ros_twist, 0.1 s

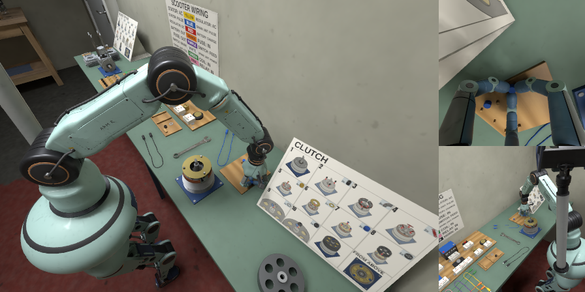R 494 -241 10, 0 1 -100, -50 87 1, 11, tips 0 -13 133, 12 7 133, -12 7 133. Base. Camera 109 -535 736, 41 55 -73, 79 -61 -2

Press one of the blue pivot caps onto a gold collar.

twist: {linear: {x: 0.000, y: 0.000, z: 0.000}, angular: {x: 0.00, y: 0.00, z: 0.00}}
gripper: {position: 0.000}
thumb: {thumb_x: 0.000, thumb_y: 0.028, thumb_z: -0.017}
index: {index_x: -0.024, index_y: -0.020, index_z: -0.028}
middle: {middle_x: 0.033, middle_y: -0.023, middle_z: -0.026}
cmd_vel: {linear: {x: 0.000, y: 0.000}, angular: {z: 0.00}}
